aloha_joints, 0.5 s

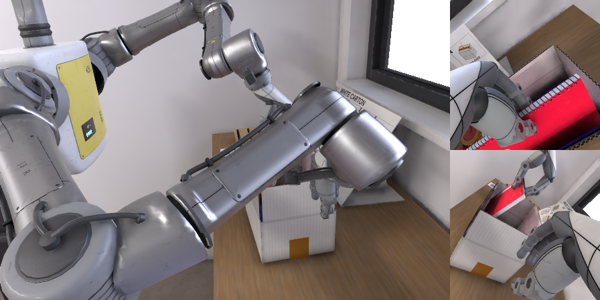R joints 40 65 -25 98 115 -72 -51, 618 -299 1022, 4 26 -97, 15 95 26, 29, tips 15 28 134, 25 74 135, 7 74 136, -11 74 131. L joints 109 32 -98 112 80 -69 107, 572 -75 1057, -25 -1 -97, -97 -3 25, 4, tips 16 -38 134, 25 -58 135, 7 -58 134, -12 -59 131. Torso joints 751. Base. Camera 429 -822 1365, 3 92 -38, 99 -7 -9
[1.896, 0.557, -1.702, 1.954, 1.394, -1.198, 1.869, 0.04, 0.016, -0.038, 0.134, 0.025, -0.058, 0.135, 0.007, -0.058, 0.134, -0.012, -0.059, 0.131, 0.703, 1.130, -0.432, 1.709, 2.013, -1.262, -0.894, 0.28, 0.015, 0.028, 0.134, 0.025, 0.074, 0.135, 0.007, 0.074, 0.136, -0.011, 0.074, 0.131, 0.751, 0.000, 0.000, 0.000]

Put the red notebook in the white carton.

[1.806, 0.518, -1.711, 1.885, 1.468, -1.153, 1.793, 0.00, 0.015, -0.063, 0.124, 0.023, -0.045, 0.129, 0.006, -0.053, 0.132, -0.012, -0.058, 0.130, 0.702, 1.131, -0.431, 1.711, 2.014, -1.261, -0.893, 0.29, 0.015, 0.028, 0.134, 0.025, 0.074, 0.135, 0.006, 0.074, 0.136, -0.011, 0.074, 0.131, 0.751, 0.000, 0.000, 0.000]
